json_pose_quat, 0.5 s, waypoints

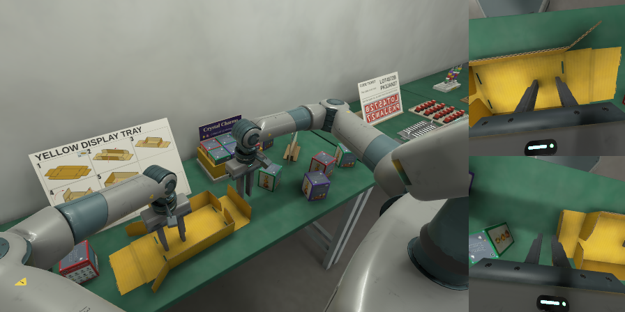R 528 -170 852, 0 -1 -100, 16 99 -1, 24. L 568 108 815, 0 0 -100, 16 99 0, 46. Base. Camera 114 292 1503, 56 -56 -61, -70 -71 0
{"right": {"position": [0.528, -0.170, 0.852], "rotation": [0.001, -0.082, -0.997, 0.004], "gripper": 0.024}, "left": {"position": [0.568, 0.108, 0.815], "rotation": [0.001, -0.080, -0.997, 0.000], "gripper": 0.046}, "base": [0.000, 0.000, 0.000]}

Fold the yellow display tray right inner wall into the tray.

{"right": {"position": [0.532, -0.153, 0.864], "rotation": [0.001, -0.084, -0.997, 0.002], "gripper": 0.046}, "left": {"position": [0.568, 0.108, 0.803], "rotation": [0.002, -0.080, -0.997, 0.001]}, "base": [0.000, 0.000, -0.001]}
